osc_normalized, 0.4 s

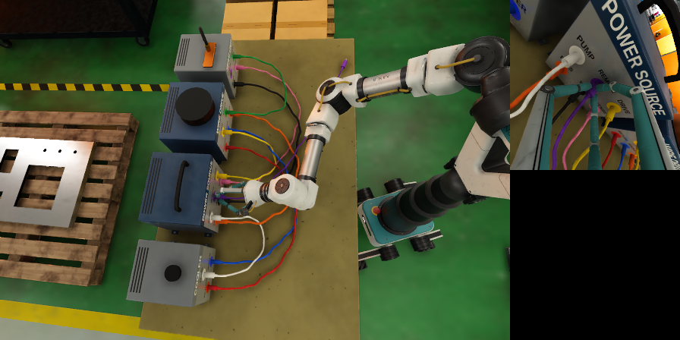R 745 -196 124, 77 -32 -56, -10 -92 38, 12, tips 0 -14 198, 6 4 196, -14 6 198. Base. Camera 580 96 1089, 2 -34 -94, -96 27 -12

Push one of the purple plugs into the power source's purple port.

[-0.041, 0.012, -0.004, 0.000, 0.000, 0.000, 0.88, 0.006, -0.087, 0.030, 0.017, 0.022, 0.003, -0.104, 0.080, 0.042, 0.000, 0.000, 0.000]
